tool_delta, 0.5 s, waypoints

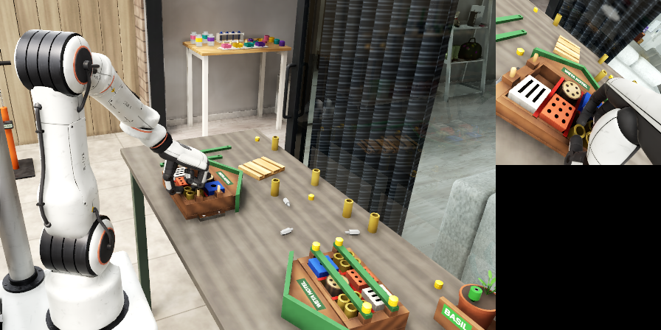R -150 669 1154, 1 100 0, 89 -1 45, 9, tips 25 44 154, 25 85 156, 9 64 89, -15 61 80, -31 59 73. Base. Camera 720, 2 44 90, 100 -4 0

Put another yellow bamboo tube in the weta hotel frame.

R499499502500500500506t500495500i499505500m500500500r500500500l501499501
